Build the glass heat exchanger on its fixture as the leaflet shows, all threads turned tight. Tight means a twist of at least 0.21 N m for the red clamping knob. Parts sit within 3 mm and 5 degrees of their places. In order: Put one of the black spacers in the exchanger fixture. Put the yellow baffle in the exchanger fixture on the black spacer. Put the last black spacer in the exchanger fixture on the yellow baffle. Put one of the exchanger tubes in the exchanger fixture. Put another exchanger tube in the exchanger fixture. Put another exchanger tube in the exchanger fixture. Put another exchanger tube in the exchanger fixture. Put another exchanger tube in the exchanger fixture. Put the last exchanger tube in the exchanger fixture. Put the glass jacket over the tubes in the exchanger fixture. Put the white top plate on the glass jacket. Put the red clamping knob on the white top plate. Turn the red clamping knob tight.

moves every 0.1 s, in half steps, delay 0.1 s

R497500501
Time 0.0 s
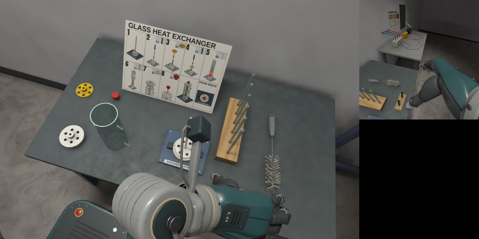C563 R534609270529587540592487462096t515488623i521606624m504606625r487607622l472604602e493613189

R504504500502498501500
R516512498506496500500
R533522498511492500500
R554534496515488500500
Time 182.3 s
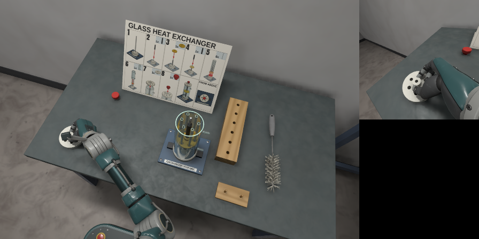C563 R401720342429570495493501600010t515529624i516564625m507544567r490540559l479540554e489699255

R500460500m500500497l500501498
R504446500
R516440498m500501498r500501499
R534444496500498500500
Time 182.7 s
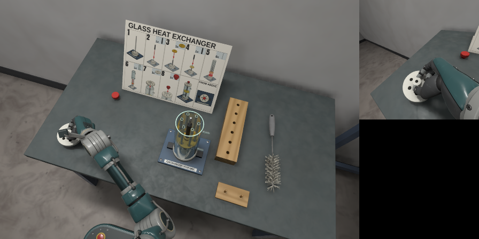C563 R402711342429570495493500600010t514529624i516564625m507544564r490541557l478541552e491697257

R552444495
R567436495500498500500r499502499l500501499
R575432492
R577432492500496500500
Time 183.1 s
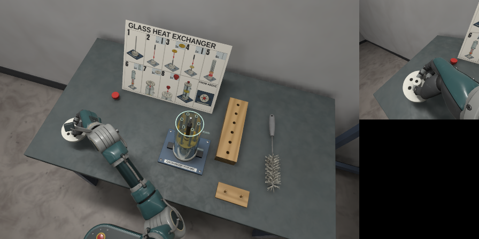C563 R415699341429570494492500600010t514529624i516564625m507545563r490543556l478542551e502693258

R577432492e568464504
R578432493
R579434491500498500500t504515496
R579434491
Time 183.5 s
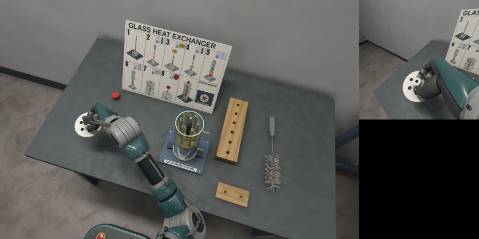C563 R432684340429570493491500600010t514529624i516564625m507545563r490543556l478542551e516686258

R579436491500498500500
R582440490
R584440489
R585442487500498500500
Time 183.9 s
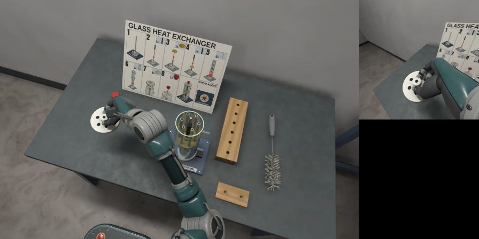C563 R451671338429570493490500599010t515529624i516564625m507545563r490543556l478542551e527678255

R585442487
R584444489
R584442489
R583442486
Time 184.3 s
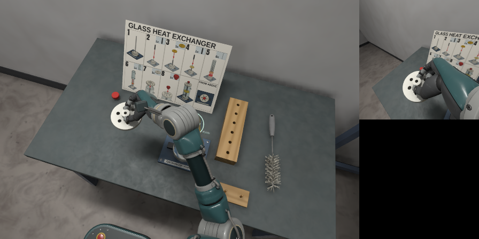C563 R470659336429570492489500599010t515529624i516564625m507545563r490543556l478542551e537670251

R585442487
R584444489498498499500
R584446489
R587448488
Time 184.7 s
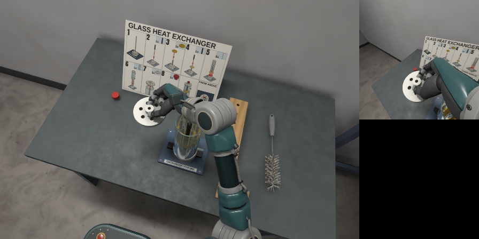C563 R489647334429570491489501599010t515529624i516564625m507545563r490543556l478542551e543661249

R586460485501498498500
R583478486501494498500
R571496490500494500500
R553508491500496500500
